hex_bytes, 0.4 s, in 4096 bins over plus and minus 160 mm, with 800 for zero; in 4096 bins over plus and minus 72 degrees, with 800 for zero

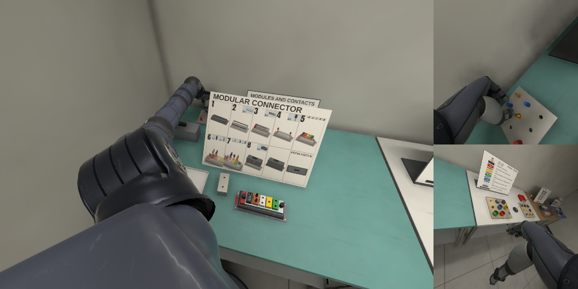R 495 310 -204, 0 100 0, 85 0 52, 96, tips 15 -12 123, 21 106 124, 4 106 125, -13 107 122, -28 104 102. L -38 609 775, 0 100 0, -49 0 -87, 7, tips 15 -31 124, 15 -62 126, 7 -43 74, -10 -41 66, -21 -40 59. Base. Head 59 49. Camera 647, 0 75 66, 100 0 0

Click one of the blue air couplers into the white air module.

800800800800800800000800800800800800800800800800800800800800800800800800800800800800FFF8017B2801811869803800800800800800800800800800800800800800800
